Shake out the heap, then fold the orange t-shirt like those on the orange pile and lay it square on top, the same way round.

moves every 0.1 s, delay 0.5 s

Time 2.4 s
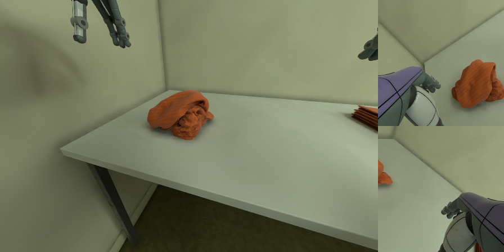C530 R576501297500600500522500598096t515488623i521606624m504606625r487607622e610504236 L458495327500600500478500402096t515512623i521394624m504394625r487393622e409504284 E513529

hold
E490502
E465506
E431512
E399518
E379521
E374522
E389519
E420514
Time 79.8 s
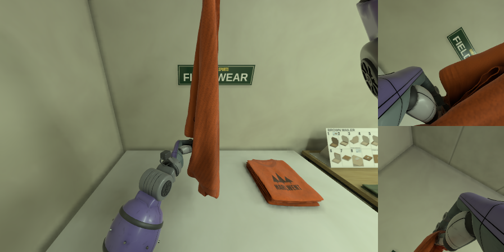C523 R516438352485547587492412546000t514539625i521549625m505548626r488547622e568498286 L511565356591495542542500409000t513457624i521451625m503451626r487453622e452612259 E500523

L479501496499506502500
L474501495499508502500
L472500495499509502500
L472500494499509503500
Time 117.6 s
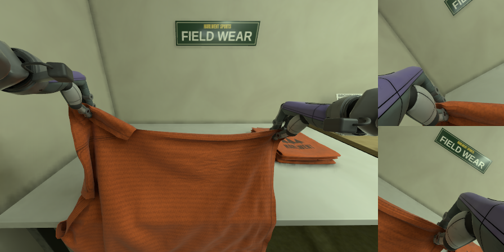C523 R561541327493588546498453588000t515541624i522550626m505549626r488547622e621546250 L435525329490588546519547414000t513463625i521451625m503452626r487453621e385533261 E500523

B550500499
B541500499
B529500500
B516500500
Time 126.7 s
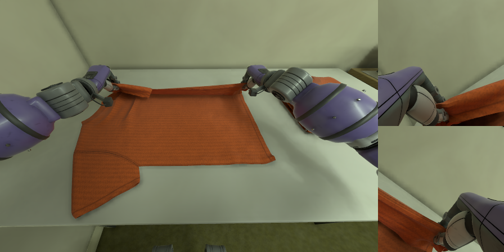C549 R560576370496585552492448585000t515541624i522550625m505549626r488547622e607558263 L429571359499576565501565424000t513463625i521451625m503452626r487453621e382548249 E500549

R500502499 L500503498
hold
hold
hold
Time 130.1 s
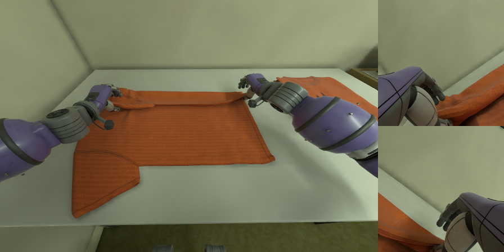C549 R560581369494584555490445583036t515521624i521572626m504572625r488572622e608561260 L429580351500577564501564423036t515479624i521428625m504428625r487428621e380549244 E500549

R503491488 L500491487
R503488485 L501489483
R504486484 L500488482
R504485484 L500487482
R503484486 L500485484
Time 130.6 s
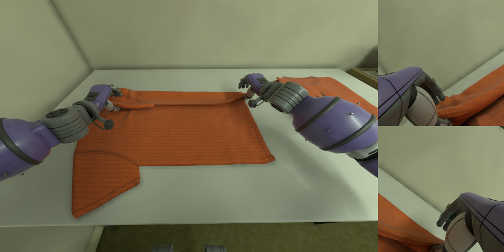C549 R560580368494584555490445583036t515521625i521572626m504572625r488572622e609560259 L428579350500577564501564423036t515479624i521428625m504428625r487428621e380548242 E500549

R503483487 L501484485
R503482488 L500483486
R503482488 L500483486
R503481488 L500482486
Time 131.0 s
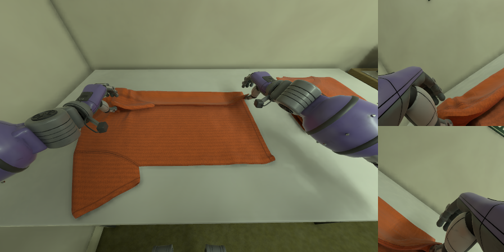C549 R561576363494583555490445583036t515521625i521572626m504572625r488572622e612558256 L429575344500577564501564423036t515479624i521428625m504428625r487428621e378544239 E500549

R503481488 L500483487
R502484491 L500486489
R502490494 L500490492
R501495496
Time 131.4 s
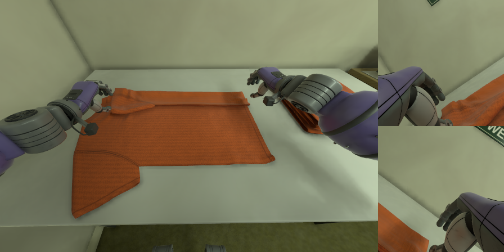C549 R563568357494583555490445583036t515521625i521572626m504572625r488572622e616552252 L429568337500577564501564423036t515479624i521428625m504428625r487428621e375537233 E500549

L500499499
hold
hold
B496500500
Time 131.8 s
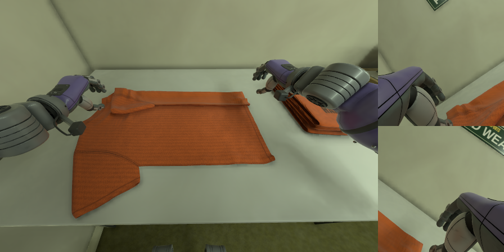C549 R564561352494583555490445583036t515521625i521572626m504572625r488572622e619548249 L429562332500577564501564423036t515479624i521428625m504428625r487428621e374533229 E500549

B486500500
B472500501
B458500501
B447500501
B440500501
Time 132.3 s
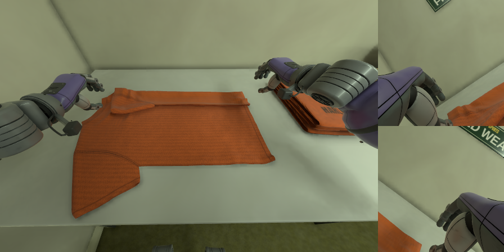C549 R564561351494584555490445583036t515521625i521572626m504572625r488572622e619548249 L429561331500577564501564423036t515479624i521428625m504428625r487428621e374532228 E500549

B437500502
B438500502
B445500501
B453500501
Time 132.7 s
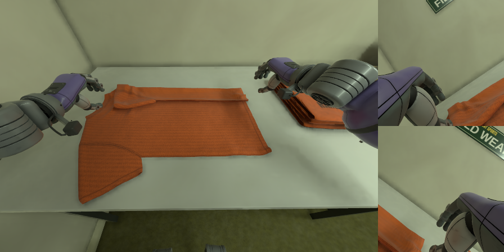C549 R564561351494584554490445583036t515521625i521572626m504572625r488572622e619548248 L429561331500577564501564423036t515479624i521428625m504428625r487428621e374532228 E500549

R500501502 B465500501
B479500501
hold
hold
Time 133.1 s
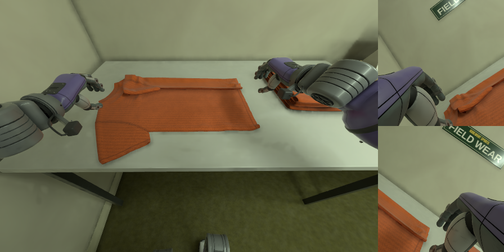C549 R564560352494583555490445583036t515521625i521572626m504572625r488572622e619548247 L429561331500577564501564423036t515479624i521428625m504428625r487428621e374532227 E500549

hold
hold
hold
hold
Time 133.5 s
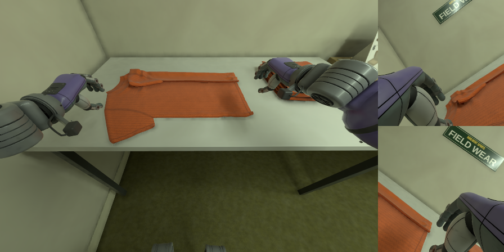C549 R564560352494583555490445583036t515521625i521572626m504572625r488572622e619548250 L429561331500577564501564423036t515479624i521428625m504428625r487428621e374532229 E500549

hold
R499502499498500500500t500496500i500504500m500504500r500504500 L502502498498498499500t500505500i500495500m500495500r500495500
R499504497495501500500t500492500i500508500m500508500r500509500 L503504496495496498500t500508500i500492500m500492500r500491500
R498507496492502499500r500508500 L506506494491493498500
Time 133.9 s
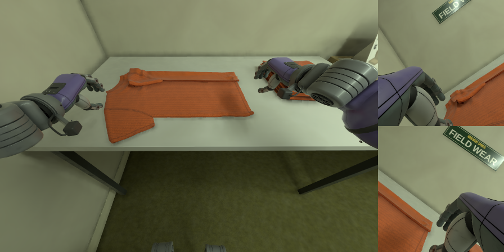C549 R564561352494584555490445583036t515521625i521572626m504572625r488572622e619548249 L429561331500577564501564423036t515479624i521428625m504428625r487428621e374532229 E500549

R498508496490502499500 L507507492489491497500r500496500
R497509495489502500500 L508508490488490497500
R497509495489502500500 L508509490487490497500
R498510495490502499500 L508509490487490497500
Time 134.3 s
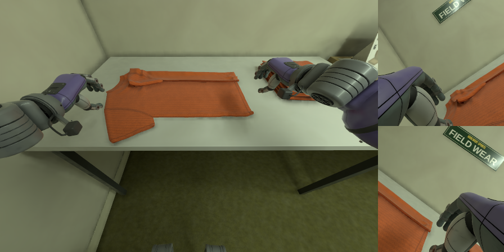C549 R564561351494585553490447584040t515520625i521574626m504574626r488574622e619548250 L429561330499578563503563422041t515481624i521425625m504425625r487425621e375533230 E500549

R498510495490502499500 L508510491487490497500
R497509494489502499500 L508509491488490497500
R497509495489503499500 L508509491488491497500
R498509495489503500500 L508509491487491497500
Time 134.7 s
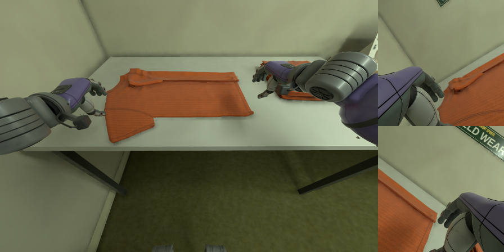C549 R563565349496591541492459591051t515514625i521580626m504580626r487581622e617548253 L432565326496587549515549414052t515486624i521420625m504420625r487419621e376539238 E500549

R498509495489502500500 L507509491487490497500
R498510495489502499500 L507509491488490497500
R497510495490502499500 L507509491488491497500
R498508496492502499500 L506508492490492498500e510502517
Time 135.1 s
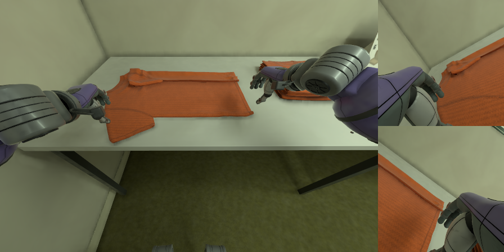C549 R562569346498596526495474596052t515514625i521580626m504580626r487581622e615548257 L435569322494595532530532410052t515487624i521420625m504420625r487419621e381545248 E500549

R499505497494501500500 L505505494493494498500e507497512
R499502498496501500500 L502502497496497499500
hold
R500501500 L500501500
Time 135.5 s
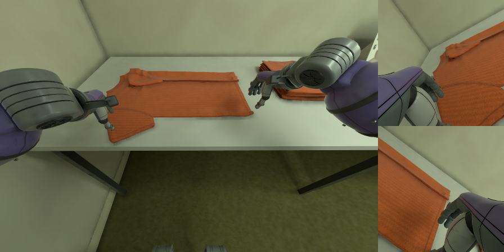C549 R561573343500599511498489599052t515514625i521580626m504580626r487581622e612548261 L438573317496599514543514411052t515487624i521420625m504420625r487419621e386549257 E500549

hold
hold
hold
R500500501 L500500501
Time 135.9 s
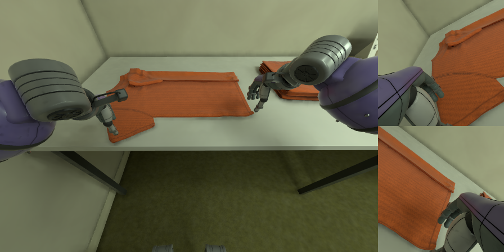C549 R561575342500600503500497600052t515514625i521580626m504580626r487581622e611548263 L440575315497600505550505413052t515487624i521420625m504420625r487419621e387548260 E500549

L500501501
hold
hold
hold
R498505501 L500505500
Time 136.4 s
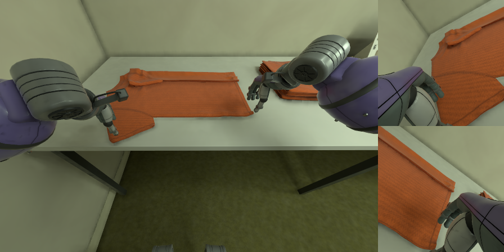C549 R561575342500600503500497600052t515514625i521580626m504580626r487581622e611548263 L440575315497600504550505413052t515487624i521420625m504420625r487419621e388548260 E500549

R496511503 L500510499
R495514503 L500513499499499499500
R495513503499500500500 L500513499
R495513503 L501513498
R496512503 L501511498
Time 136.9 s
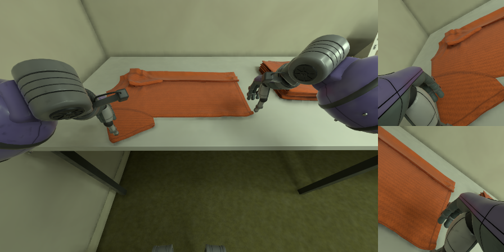C549 R561575342500600503500497600052t515514625i521580626m504580626r487581622e611548263 L440575315497600505550505413052t515487624i521420625m504420625r487419621e388548260 E500549

R497508502 L500508499
L500503500499500500500
R500500500
hold
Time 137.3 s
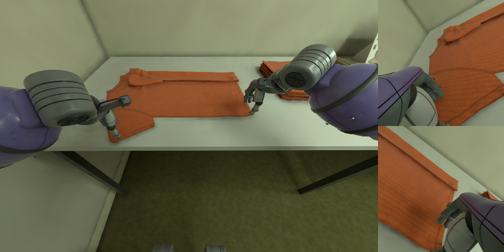C549 R559581343500600502500498600052t515514625i521580626m504580626r487581622e609551264 L440581314498600503551504414052t515487624i521420625m504420625r487419621e387551258 E500549

hold
R500501500 L500501500
R500502500 L500502500
R500503500 L500503500
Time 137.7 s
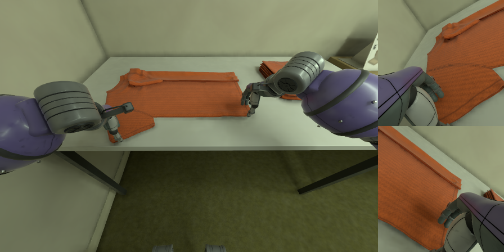C549 R558583344500600502500498600052t515514625i521580626m504580626r487581622e609552265 L440583314498600503550504414052t515487624i521420625m504420625r487419621e387552258 E500549

R500503500 L499503500
R500503500 L499503500
R500503500 L500503500
R500503500 L500503500
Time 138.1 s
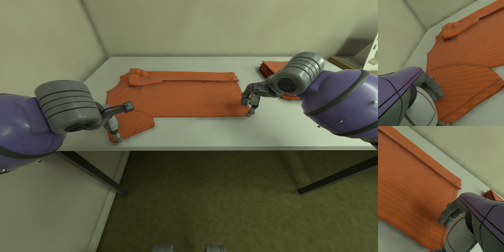C549 R558584344500600502500498600052t515514625i521580626m504580626r487581622e609552264 L440584314498600503550503414052t515487624i521420625m504420625r487419621e387552258 E500549

R500504500 L500503500
R500503500 L500503500
R500503500 L500503500
hold
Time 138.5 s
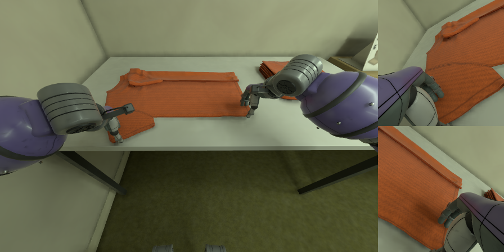C549 R558585344500600502500498600052t515514625i521580626m504580626r487581622e609553264 L440585314498600503551503414052t515487624i521420625m504420625r487419621e387552257 E500549

hold
hold
R500500500 L500500500
R500502500 L500501500
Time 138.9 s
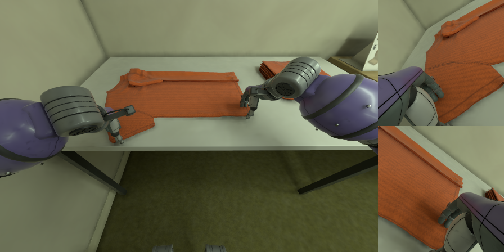C549 R558586344500600502500498600052t515514625i521580626m504580626r487581622e609553264 L440586314498600503550503414052t515487624i521420625m504420625r487419621e387553257 E500549

R500503500 L500503500
R500503500 L500503500
R500503500 L500503501
R500503500 L500503501
R500503500 L500503500
R500503500 L500503499
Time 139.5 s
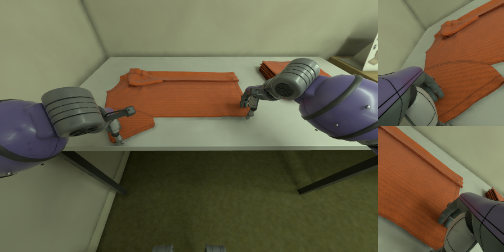C549 R558587344500600502500498600052t515514625i521580626m504580626r487581622e609553264 L440587314498600503550503414052t515487624i521420625m504420625r487419621e387553257 E500549

R500504500 L500503500
L500504500
Ri500501500 L500504500500500500500
R500503500
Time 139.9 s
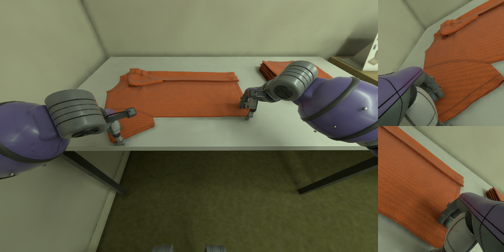C549 R558588344500600502500498600052t515514625i521580626m504580625r487581622e609554264 L440588314498600503551503414052t515487624i521420625m504420625r487419621e387553257 E500549

L500503500
hold
Rm500501500
hold
hold
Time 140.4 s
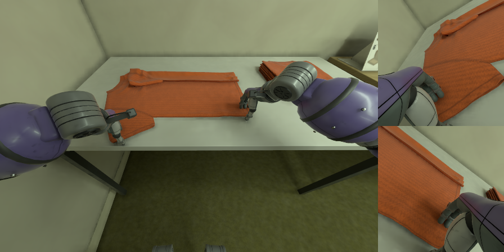C549 R558588344500600503500497600052t515514624i521580626m504580625r487581622e609554264 L440588314499600503551503414052t515487624i521420625m504420625r487419621e387553257 E500549

R500504500498500500500t500505500i500495500m500495500r500495500 L500503500499500500500t500494500i500505500m500505500r500505500
R500503501496500500500 L500503501497501499500
R500503501496499500500t500505500i500495500r500495500 L500503501496501498500i500505500m500505500r500505500
Rt500504500i500495500m500495500r500495500 L500503500t500496500i500505500m500505500r500505500
R500504499t500504500i500495500m500495500r500495500 Lt500496500i500505500r500505500
Rt500504500i500494500m500495500r500494500 L500503499m500504500r500505500
Rt500504500i500494500m500495500r500494500 Lt500497500i500505500m500504500r500505500
Rt500504500i500494500m500495500r500494500 L501503499499500500500t500497500m500504500r500504500
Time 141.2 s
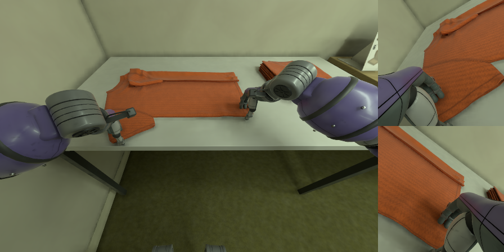C549 R558588345500600500500500600045t515517624i521577626m504577625r488577622e608554265 L440588315500600501550501414044t515482624i521423625m504424625r487423621e387553257 E500549

Rt500504500i500494500m500495500r500494500 Lt500496500i500505500m500504500r500504500
Rt500505500i500494500m500495500r500494500 Li500505500m500504500r500504500
Rt500505500i500494500m500495500r500494500 Lt500496500m500504500r500504500
Rt500505500i500494500m500495500r500494500 L500504499t500496500i500505500m500504500r500504500
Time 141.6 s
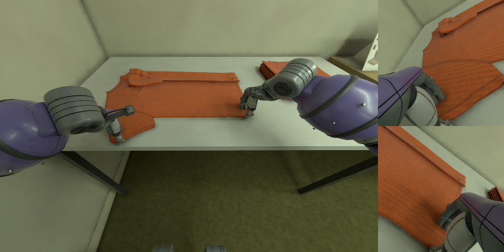C549 R558588345500600500499500600037t515521624i521573626m504572625r488571622e608553265 L440588315500600500550500413036t515479624i521427625m504428625r487429621e387553256 E500549

Rt500505500i500494500m500495500r500494500 Lt500496500i500505500m500504500r500504500
R500504499t500505500i500494500m500495500r500494500 L500503499t500496500m500504500r500504500
Rt500505500i500493500m500495500r500494500 Lt499496500i500505500m500504500r500505500
R500504499t500505500i500493500m500495500r500494500 Lt499496500i500505500m500504500r500505500
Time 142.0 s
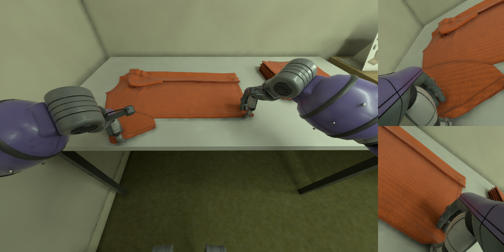C549 R558588345500600500499500600025t515526625i521566626m504566625r488563622e608553265 L440588315500600500550500414027t515475624i521432625m504433625r487435621e387553257 E500549

Rt499506500i500493499m500495500r500494500 Lt500496500i500505500m500504500r500505500
R500504499t499506500i500492499m500495500r500494499 Lt500496500i500505500m500504501r500505500
Rt499507500i500492499m500494500 Lt500495500i500505500m500504501r500505500
Rt500508499i500493498m500494499 Lt500495500i500505500m500504500r500505500
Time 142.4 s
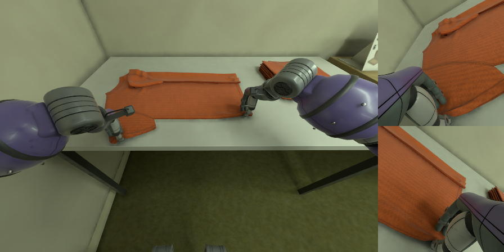C549 R558588345500600500499500600015t515531625i521561626m504561625r487556622e608553265 L440588315500600500550500414019t516471624i521436625m504437625r487439621e387553256 E500549

Rt500510499i499493498m500494500 Lt500495500i500506500m500505500r500505500
Rt500505498i499497499m500494499 Lt500494500i500506500m500505500r500505500
Rt502520493i498490496m500496498 Lt500494500i500507499m500505500
Rt504535484i498480491m501492495 Lt500492499i500507498m500506499
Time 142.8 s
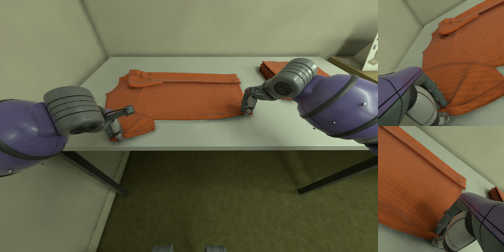C549 R558588345500600499499501600004t515536625i521554626m504555626r487548622e608553265 L440588315500600500550500414009t515466624i521442626m504442625r487446621e387553256 E500549

R500503499t506546474i497474486m501489492 Lt500495498i500505498m500502499
Lt502479492i499512495m501506497
Rm500488493 Lt504464484i498520491m501510495
Rt506543475 Lt506454475i497525487m501513493
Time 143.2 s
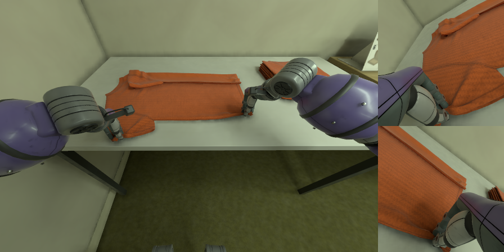C549 R558588345500600499499501600000t515537626i521550626m504550626r487547621e608553265 L440588315500600500550500414002t515463626i521446626m504447626r487452622e387553257 E500549

hold
hold
Rm502489494
hold
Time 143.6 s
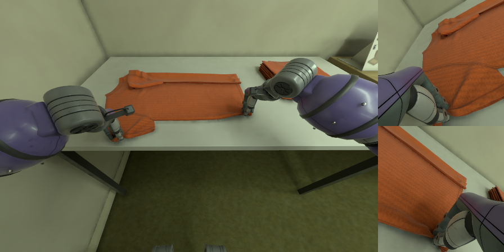C549 R558588344500600499499501600000t515539625i522549625m508551625r487547621e608553265 L440588314500600500550500414000t515464626i521450625m504449625r487453622e387553256 E500549

R500502500 L501501500
R500500500i496476487 L501496502500501501500
R500497501500501500500 L501488504502502501500
R500492501 L500478505503503501500
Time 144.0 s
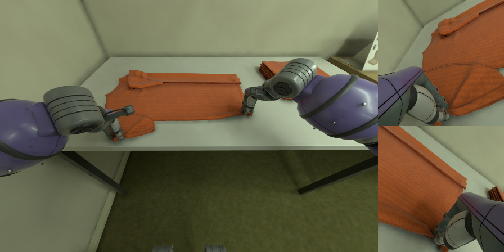C549 R558588344500600499499501600000t514541625i522549625m503549625r487547621e608553265 L440588314500600500550500414000t515463626i521449626m506449625r487453622e387553257 E500549

R500489501t506541477 L500472507503504502500
R500488502501500500500 L500471511503506502500
R500490504 L500473515503507501500
R499491505 L500475518503508501500
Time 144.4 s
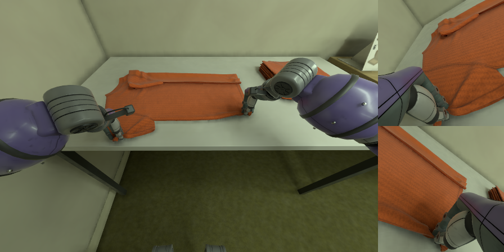C549 R558588344500600499499501600000t514542624i522549625m507551625r487547621e608553265 L440587315500600500549500413000t515462626i521448626m506449625r487453622e387552257 E500549

R500491505t506540476 L500476519503509501500
R500491506 L500477520503509501500
R500491506 L500477521503509501500
R500493506 L500479523503509501500e502491507
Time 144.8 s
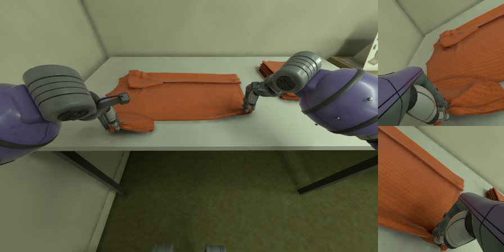C549 R558583345500600500500500600000t515542625i522550625m507551626r487547621e608552266 L440576319498600505543505410000t515462626i521448626m506449625r487453622e388549260 E500549

R500494508499500500500 L500482525502509501500e502492507
R500495509498500500500 L500487527502509500500
R500495510 L500489529501509500500
R500496511499500500500 L499491529501509500500
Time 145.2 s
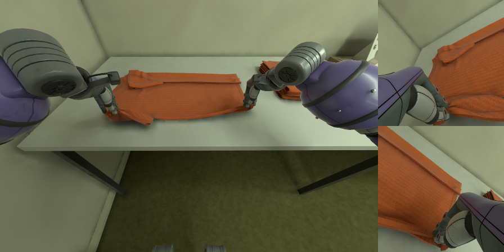C549 R558580347500600500500500600000t515542625i522550625m507551626r487547621e607551268 L440567326497600508533509406000t515462626i521448626m506449625r487453622e388546262 E500549

R500497511498500500500 L500491529501510500500
R500497511 L500491530501510500500
R500497511498500500500 L500492531501510500500
R501499510498501500500 L500497530501509500500
